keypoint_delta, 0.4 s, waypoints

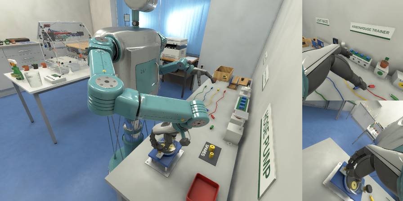R 54 447 410, 0 100 0, -85 0 52, 20, tips 14 29 124, 24 64 125, 7 65 125. L 403 373 933, 33 63 -70, -93 11 -34, 96, tips 15 12 123, 21 -106 124, 4 -106 125. Base. Camera 575, 2 49 87, 100 -4 0

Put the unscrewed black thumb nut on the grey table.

R491501487476499498522499501t502511497i498493498m500496499 L500500500 B500500500
